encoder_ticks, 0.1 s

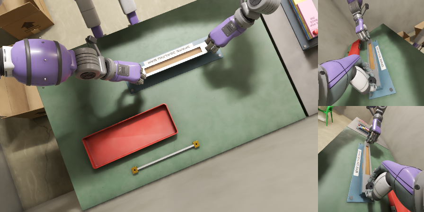R joints 149 34 -130 121 89 -23 18, 439 -13 71, -1 -1 -100, 39 92 -1, 20, tips 15 29 124, 21 63 125, 3 64 125, -13 60 122. L joints 136 80 -114 103 124 -62 -64, 439 305 72, 0 0 -100, -23 97 0, 20, tips 15 -29 124, 21 -62 125, 4 -64 125, -12 -58 122. Torso joints 384. Base. Camera 649 -2 933, -8 4 -100, 38 92 1
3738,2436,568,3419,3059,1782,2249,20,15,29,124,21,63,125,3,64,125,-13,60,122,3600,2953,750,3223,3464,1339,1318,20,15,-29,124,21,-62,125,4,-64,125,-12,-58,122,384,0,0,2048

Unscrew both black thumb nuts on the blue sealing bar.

3640,2477,685,3358,3265,1685,1884,5,15,42,120,20,56,122,4,60,124,-13,61,122,3617,2994,742,3281,3384,1412,1488,5,16,-44,120,20,-53,123,5,-60,124,-12,-59,122,383,0,0,2048
